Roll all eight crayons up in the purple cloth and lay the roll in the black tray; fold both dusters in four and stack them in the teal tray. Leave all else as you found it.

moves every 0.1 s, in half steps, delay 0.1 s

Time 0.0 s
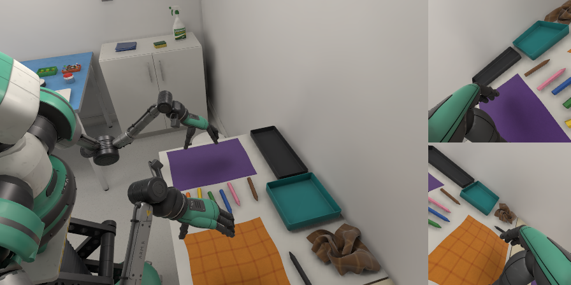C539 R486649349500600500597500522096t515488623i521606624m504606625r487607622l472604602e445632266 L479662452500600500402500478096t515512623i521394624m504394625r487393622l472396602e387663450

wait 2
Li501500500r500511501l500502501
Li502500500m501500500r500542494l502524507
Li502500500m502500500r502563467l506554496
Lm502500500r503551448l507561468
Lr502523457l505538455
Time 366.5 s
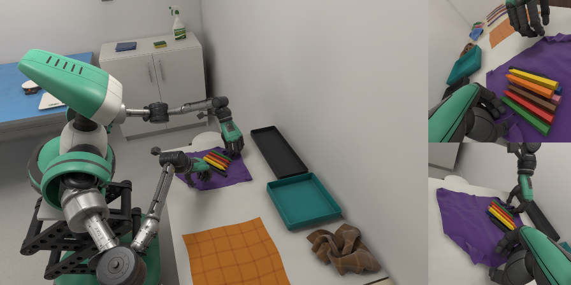C539 R473687428500600500560500580026t515526624i521568625m504567625r487568622l472570609e437655328 L507695476501600497460504592014t515468624i521439625m504439625r487438622l473436609e425674528

Lt500498500i500501500m500501500r500502500l500502500
Lt501493498i500504499m500503500r500502500l500502500
Lt502487495i499507498m500504499
Lt502482492i499510496m500506498r500503500l500503500
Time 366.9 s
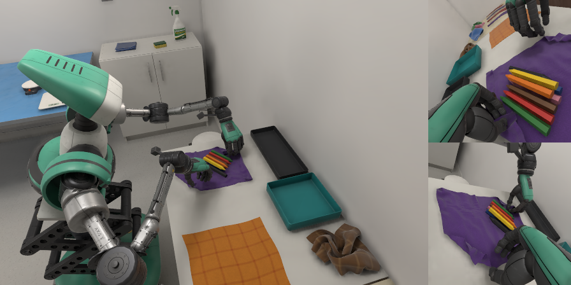C539 R473687428500600500560500580026t515526624i521568625m504567625r487568622l472570609e437655328 L507695476501600497460504592002t516459622i521443624m504442625r487443622l472442609e425674528

Lt501489496i500507498m500504499
Lt502488495i500508497
Lt503484493i500512496m500504499r500502500l500501500
Lt503482492i499513495l500502500
Lm501505498
Lt502482492i498514495m501505498r500502500l500502500
Lt502482491
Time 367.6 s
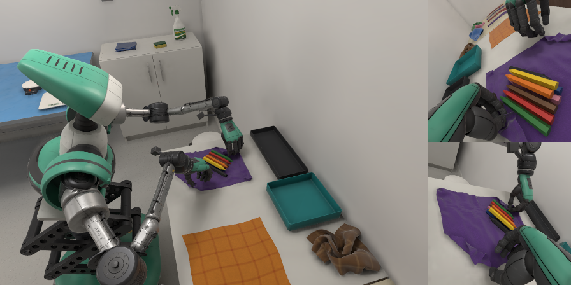C539 R473687428500600500560500580026t515526624i521568625m504567625r487568622l472570609e437655328 L507695476501600497460504592000t516455621i522444625m504446624r487447622l472445609e425674528

Lt503481491i499515494
Lm500506498r500501499l500501500
Li499515494
Lm500506497r500501500
Li498516494r500501500l501501500
hold
Lt503480490
Lm501506497
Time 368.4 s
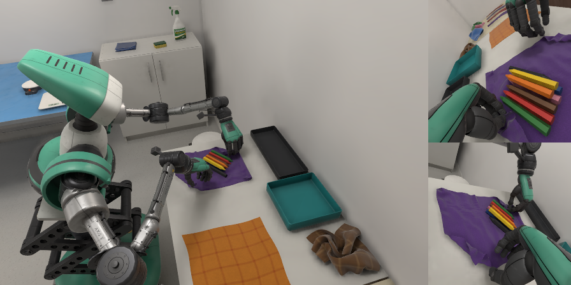C539 R473687428500600500560500580026t515526624i521568625m504567625r487568622l472570609e437655328 L507695476501600497460504592000t515455622i520444626m504447624r487450622l473448609e425674528

Lr500501500
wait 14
L501486506
L503474513
L508470518
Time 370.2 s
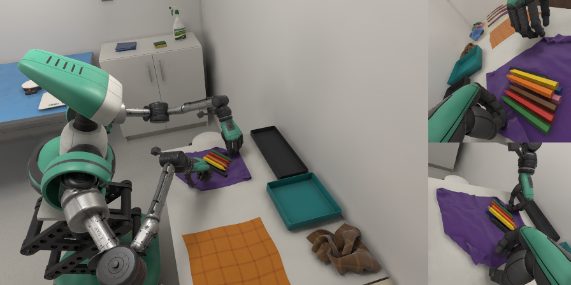C539 R473687428500600500560500580026t515526624i521568625m504567625r487568622l472570609e437655328 L507693477501600497460504592000t515455622i520444626m504447624r487451622l473448609e425673528

L511472521
L516476526502498500500
L522482530504496501500
L526488531504496501500
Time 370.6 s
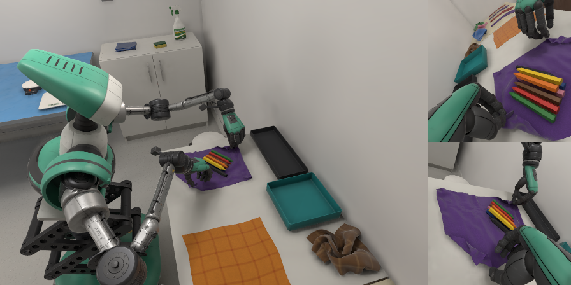C539 R473687428500600500560500580026t515526624i521568625m504567625r487568622l472570609e437655328 L510687483501600497459503591000t515455622i520444626m504447624r487451622l473448609e427669528

L528496529504496501500
L528504527504494501500
L526510522502492500500
L522516513500494500500
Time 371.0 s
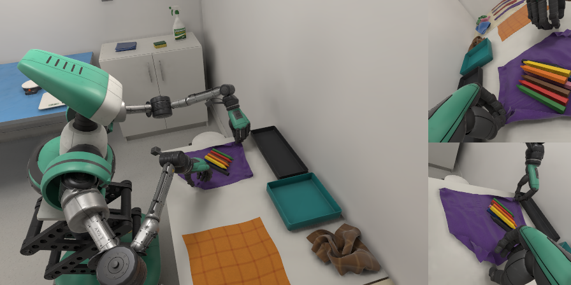C539 R473687428500600500560500580026t515526624i521568625m504567625r487568622l472570609e437655328 L516687489500600500455500590000t515455622i520444626m504447624r487451622l473448609e430664526

L520518511500494500500
L515518506500496498500
L510516502
L506516501
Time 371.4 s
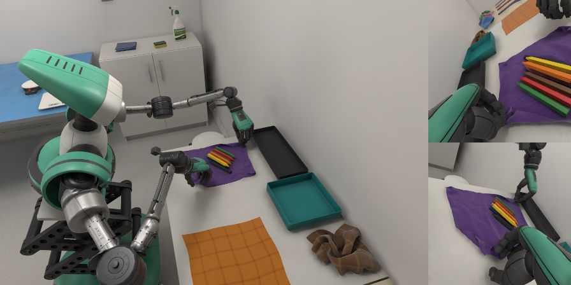C539 R473687428500600500560500580026t515526624i521568625m504567625r487568622l472570609e437655328 L520691491500600499453501588000t515455622i520444626m504447624r487451622l473448609e431663524

L506514499
L504510499
hold
hold
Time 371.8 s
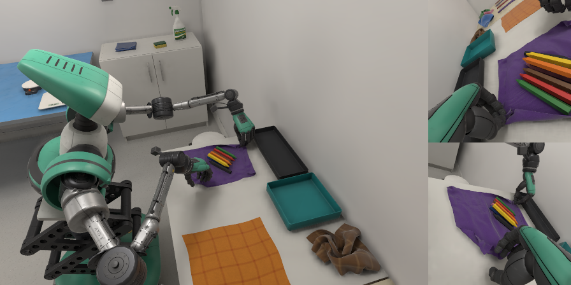C539 R473687428500600500560500580026t515526624i521568625m504567625r487568622l472570609e437655328 L521694491500600500452501588000t515455622i520444626m504447624r487451622l473448609e431664522

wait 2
Rt500498500i500503500m500501500
Rt500484502i500520500m500511501r500504500l500501500
Rt499463498i500539495m500528499r500518501l499512499
Rt499449489i500552485m500551490r500539496l498525496
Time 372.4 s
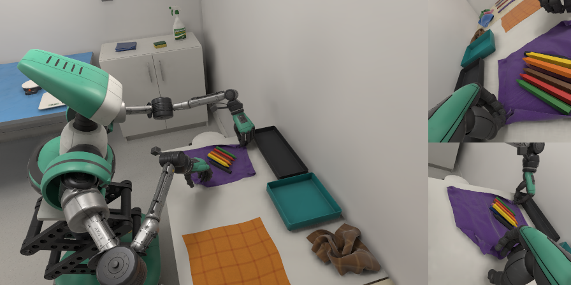C539 R473687428500600500560500580045t515517626i521580626m504574626r487571622l472571609e437655328 L521694491501600500452501588000t515455622i520444626m504447624r487451622l473448609e431664522

Rt499455482m500546486r500553485l495544483
Rt499473484i500524486m500534484l498541477
Rt501488490m500515491l500523484
Rm500507495r500509493l502510490
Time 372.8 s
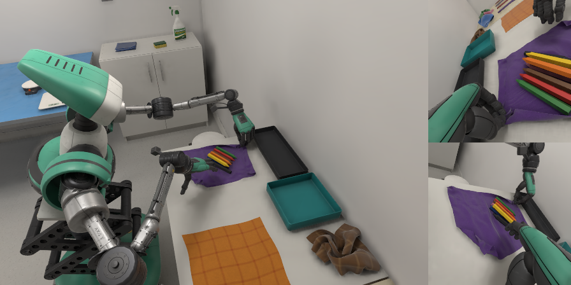C539 R473687428500600500560500580096t514470613i521625611m504624613r487622611l468614595e437655328 L521694491501600500452501588000t515455622i520444626m504447624r487451622l473448609e431664522

Rt501498497l501505494
R510492517500502500500t500507506i500494505m500494505r500494505l502496504 L498498501496500499500
R528480548500506500500t500512510i500488510m500488510r500489509l502490510 L497498503487502495500
R539474569500508500500i500488510m500488510r500489509 L499500506482502490500e485518521
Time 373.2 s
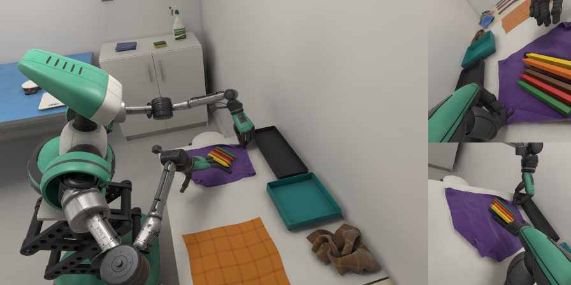C539 R475686431500600500561500579096t515467610i521627610m504627611r487626608l471621589e439656330 L521693490501600497453503588000t515455622i520444626m504447624r487451622l473448609e431664523

R542474574498508500500t500508505i500495504m500494504r500496504l501497503 L498502508480502489500
R543478570500508498500t500502502m500499500r500497502l500499501e558498575 L497498505478504489500
R540486565500506498500t500499499i500496501m500498500 L497498503478504489500
R541494563t500494496i500497502m500498502l500499501 L499498504480504491500
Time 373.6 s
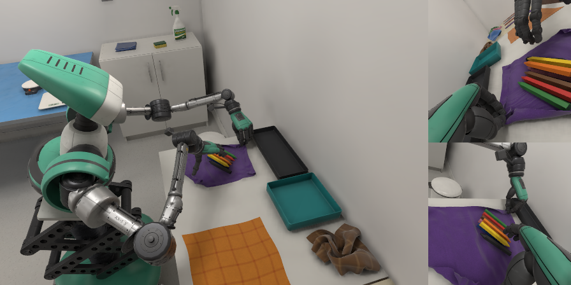C539 R484681446500600500566500575096t515477617i521619616m504619618r487618615l472614595e453658346 L521693491510598481456521587000t515455622i520444626m504447624r487451622l473448609e428669527

R541498563500502498500t500500499m500498502 L499496506480504491500
R538502558500504498500t500505503i500501500m500500499 L497500503483502492500
R535504551t500514506i500495501m500497500
R529506544502502499500t500501501i500499500m500500501
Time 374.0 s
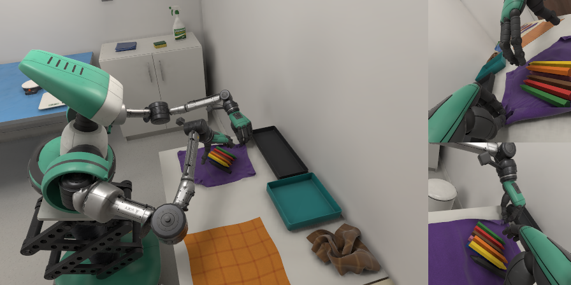C539 R492681458499600499567501574096t515476616i521616618m504617619r487617615l472614595e460658361 L521693492515594469459534585000t515455622i520444626m504447624r487451622l473448609e425673528

R523512534t500502500i500498501m500499501 L500498500
R517516525t500508503i500495503m500497501
R512518517t500498499i500503499m500500499
R508520510t500495498i500503499m500502500
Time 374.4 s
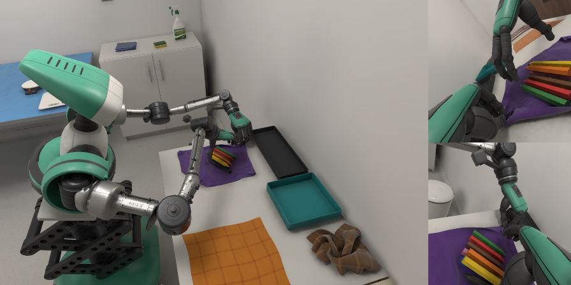C539 R497684467500600500568500574096t515485620i521611620m504614620r487617615l472614595e463659369 L521693492515594469459535585000t515455622i520444626m504447624r487451622l473448609e425673528

R505524505
R501520502m500501500
hold
hold
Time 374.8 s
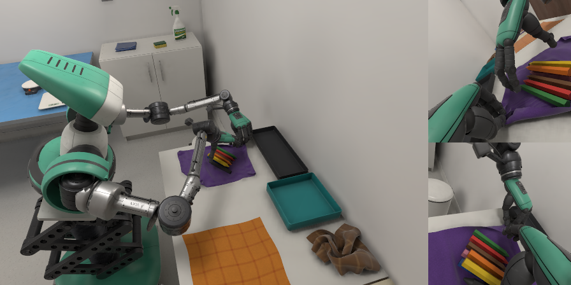C539 R498689468500600500568500574096t515478617i521615618m504617619r487617615l472614595e462661370 L521693492515594469459535585000t515455622i520444626m504447624r487451622l473448609e425673528

hold
hold
R500508500t500502501i500498501m500498501r500498502l500498501
R500516500t500503502m500499501
R498520500t500501501m500498501r500499501l500499501
